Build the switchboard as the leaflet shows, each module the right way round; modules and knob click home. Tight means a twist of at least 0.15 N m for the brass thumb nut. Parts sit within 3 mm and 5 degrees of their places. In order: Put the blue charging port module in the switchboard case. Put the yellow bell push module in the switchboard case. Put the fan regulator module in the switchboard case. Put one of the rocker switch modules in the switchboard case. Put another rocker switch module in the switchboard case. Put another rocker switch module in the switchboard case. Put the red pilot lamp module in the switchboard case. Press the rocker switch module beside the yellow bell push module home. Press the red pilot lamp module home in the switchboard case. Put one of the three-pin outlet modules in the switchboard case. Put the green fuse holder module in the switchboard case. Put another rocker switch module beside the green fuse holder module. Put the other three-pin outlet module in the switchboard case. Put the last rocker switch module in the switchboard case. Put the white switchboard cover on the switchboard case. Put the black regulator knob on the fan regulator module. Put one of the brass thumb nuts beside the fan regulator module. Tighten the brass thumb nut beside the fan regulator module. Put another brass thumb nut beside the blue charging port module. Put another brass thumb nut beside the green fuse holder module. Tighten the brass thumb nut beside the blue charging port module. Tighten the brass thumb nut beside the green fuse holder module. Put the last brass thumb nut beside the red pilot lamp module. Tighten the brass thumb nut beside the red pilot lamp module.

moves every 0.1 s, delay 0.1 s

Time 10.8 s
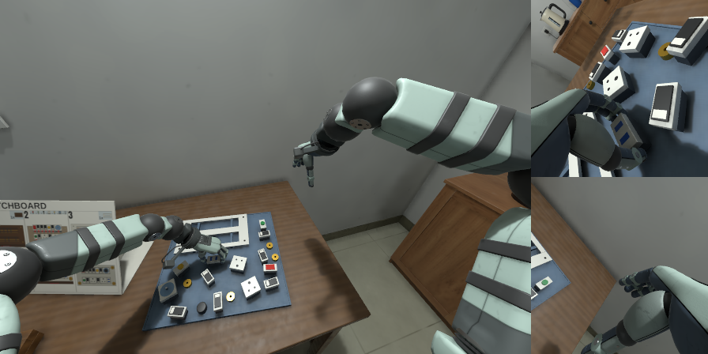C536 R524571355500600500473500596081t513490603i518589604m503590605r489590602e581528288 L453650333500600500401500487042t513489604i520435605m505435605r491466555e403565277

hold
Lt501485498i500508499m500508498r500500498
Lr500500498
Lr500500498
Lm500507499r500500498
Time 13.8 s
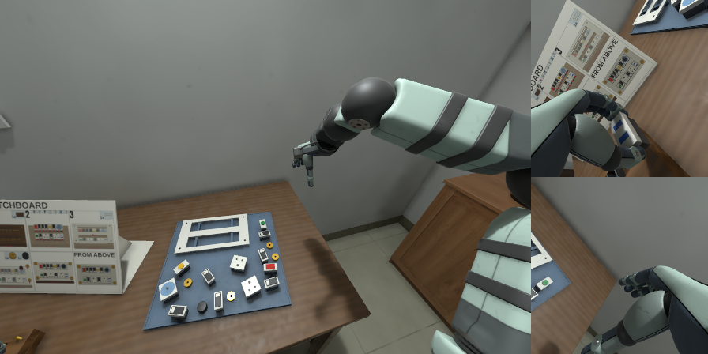C535 R524571355500600500473500596081t513490603i518589604m503590605r489590602e581528290 L352629261491599509508510401039t513487604i520436605m506436605r491464547e388593176

L476520482500489502500
L490516491
L498505497
L501499500
hold
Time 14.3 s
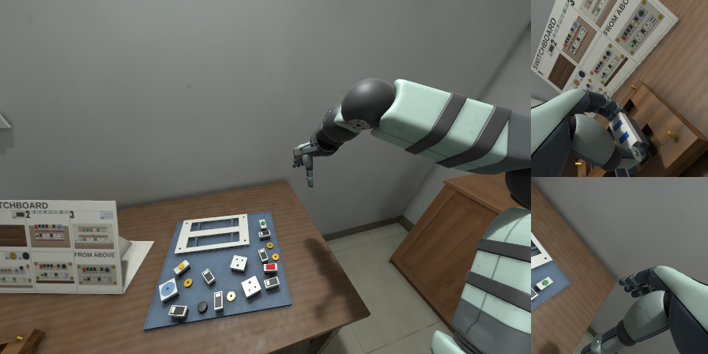C535 R524571355500600500473500596081t513490603i518589604m503590605r489590602e581528290 L343635254488599508521510403039t513487604i520436605m506436605r491464547e390595173

hold
Lt502485498i499507499m499507498
hold
L502498500
hold
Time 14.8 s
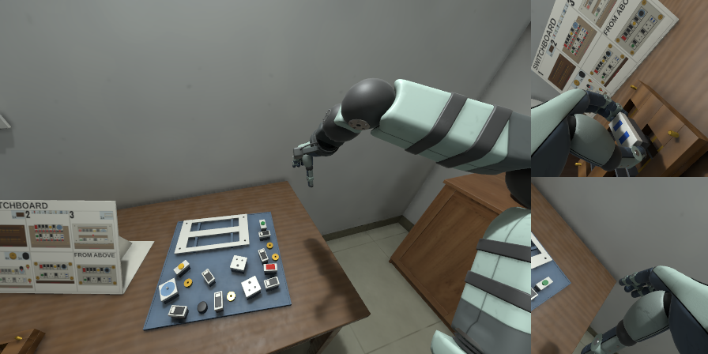C535 R524571355500600500473500596081t513490603i518589604m503590605r489590602e581528290 L343635254488599508521510403038t514487604i520436605m505437605r491464547e390595173

hold
hold
L501503500500502499500
L500507500500504499500
L500510500
L500510500
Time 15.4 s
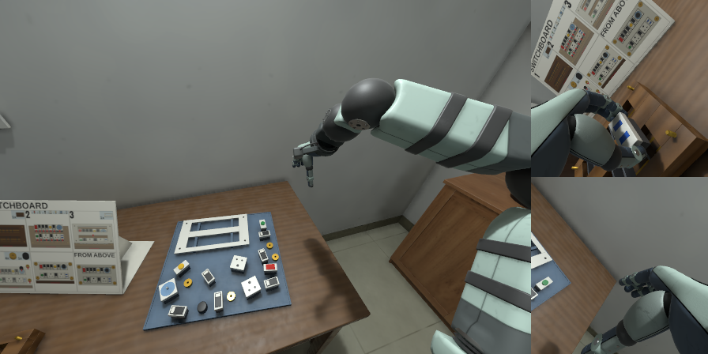C535 R524571355500600500473500596081t513490603i518589604m503590605r489590602e581528290 L343638255489599508517510402038t514487604i520436605m505437605r491464547e390595174

L501509500
L501507499
L501504499
L501502499501501500500
L502500500501501499500t500485497
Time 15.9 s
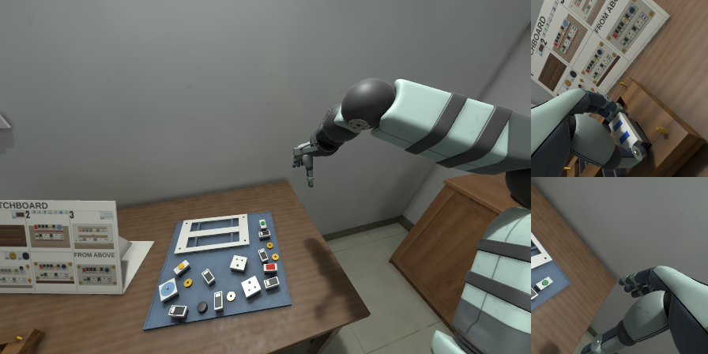C535 R524571355500600500473500596081t513490603i518589604m503590605r489590602e581528290 L343641255489599508517510402038t514487604i520436605m505437605r491464547e390596174

L502500500501500497500
L501500499501500494500
L499500498502500491500
L498501497502500492500
L499501496501500494500
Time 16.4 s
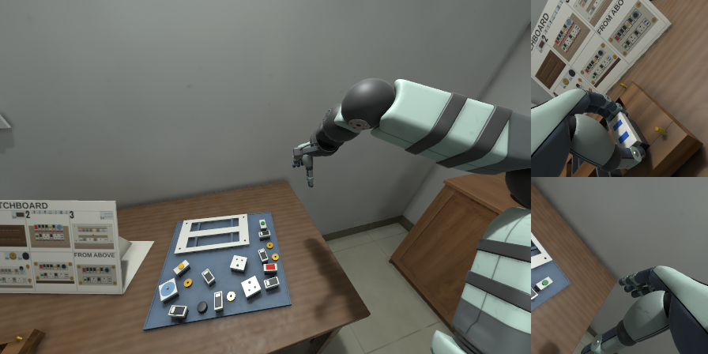C535 R524571355500600500473500596081t513490603i518589604m503590605r489590602e581528290 L343642255500599511518511402038t513487604i520436605m505437605r491464547e389595175

L500501497
L500501499498500499500
L501503501494500499500
L501504503491500498500
L500504503492500498500
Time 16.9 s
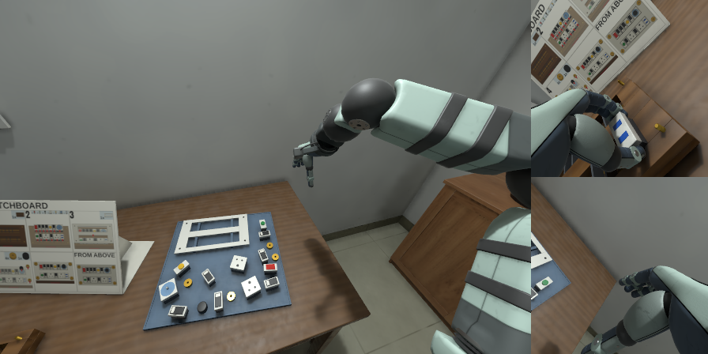C535 R524571355500600500473500596081t513490603i518589604m503590605r489590602e581528290 L342643255504600504518504402038t513487604i520436605m505436605r491464547e385592179

L501504502495500499500
L501503500
L501502499499500500500
hold
hold
L501500498
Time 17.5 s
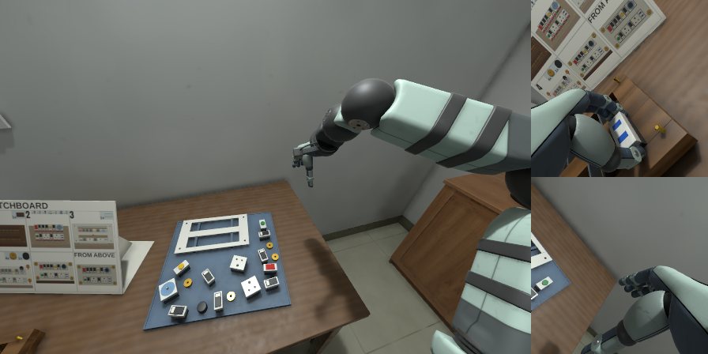C535 R524571355500600500473500596081t513490603i518589604m503590605r489590602e581528290 L342644255505600500518499402037t513487604i520437605m505437604r491464547e384591181

L502498498t500489499i499505499m500504499
Lt500496500i500502500m500502500
Lt500501500i500501500m500501500
Li501500500m500499500
Lt500501500i500499500
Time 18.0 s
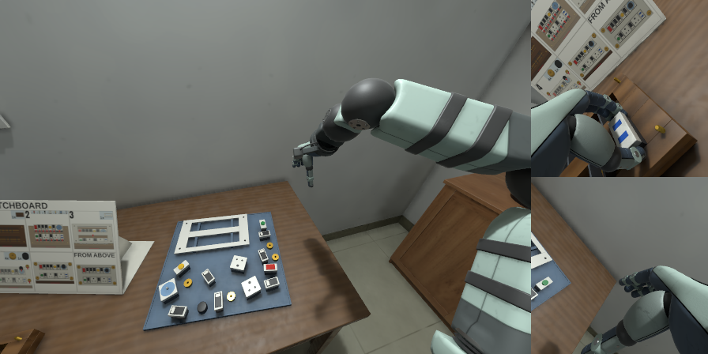C535 R524571355500600500473500596081t513490603i518589604m503590605r489590602e581528289 L343643255505600500518499402041t513488604i520435605m505436605r491464547e384591180

Lt500501500m500499500
Lt500503500i500498500m500498500
Lt500506500i500493500m500492500r500501502
Lt500505500i500493500r500501504
Li500495500r500501504
